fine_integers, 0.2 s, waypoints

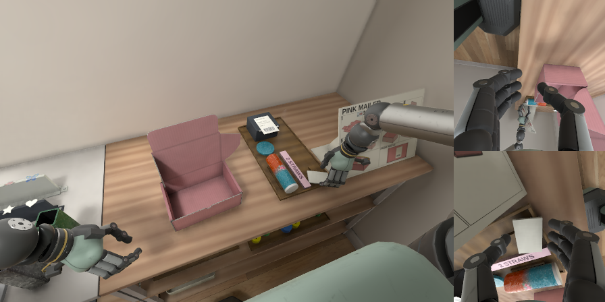R 436 -556 909, 10 10 -99, -91 41 -5, 64, tips 0 -42 145, 23 40 147, 0 40 147, -23 40 147. L 364 152 1028, 5 -50 -86, 100 10 0, 26, tips 0 23 145, 23 -21 147, 0 -21 146, -23 -21 147. Base. Head -20 48. Camera 127 -28 1575, 63 -23 -75, -34 -94 0
43598,-55622,90939,-16397,25203,405,6395,0,-4160,14530,2303,3994,14686,0,4005,14711,-2303,4008,14686,36412,15177,102842,18157,20061,-4910,2617,0,2292,14480,2303,-2100,14654,0,-2095,14622,-2303,-2071,14692,0,0,0,-3485,8394

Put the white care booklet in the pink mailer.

43653,-55722,89263,-16381,25212,381,6474,0,-4202,14532,2303,4030,14688,0,4041,14713,-2303,4043,14688,36440,15167,102836,18159,20067,-4925,2596,0,2296,14481,2303,-2148,14660,0,-2083,14627,-2303,-2059,14697,-6,1,-1,-3481,8395
